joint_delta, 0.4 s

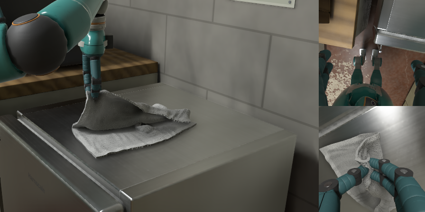R joints 123 82 -72 92 -76 102 161, 539 -311 957, 0 -1 -100, 51 86 0, 0, tips 0 -13 144, 12 1 147, -12 2 146. L joints 151 42 -79 86 -58 100 -10, 438 -28 1057, 0 0 -100, 0 -100 0, 126, tips 0 75 145, 12 -74 147, -12 -74 147. Torso joints 337. Camera -43 -1039 1256, 70 63 -34, 68 -74 3

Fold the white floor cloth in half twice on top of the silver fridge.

R434599500585501444447500t500529484i500476485m500478486
